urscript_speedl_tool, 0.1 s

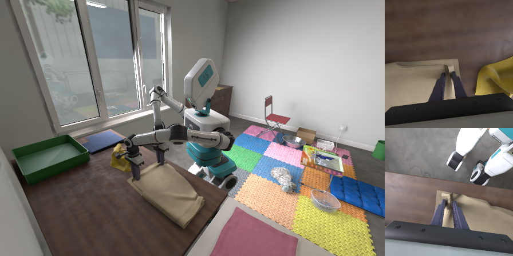R -201 701 936, 0 100 0, 79 0 -61, 22. L -323 701 782, -1 100 1, -79 -1 61, 22. Base. Camera 1478, 1 41 91, 100 -3 0

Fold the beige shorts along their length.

speedl(in_tool([0.000, 0.012, -0.004, 0.02, -0.02, 0.00]), a=5) # right
rq_move(223) # right
speedl(in_tool([0.000, -0.012, 0.000, 0.01, 0.04, 0.00]), a=5) # left
rq_move(223) # left
set_base([0.000, 0.000, 0.00])
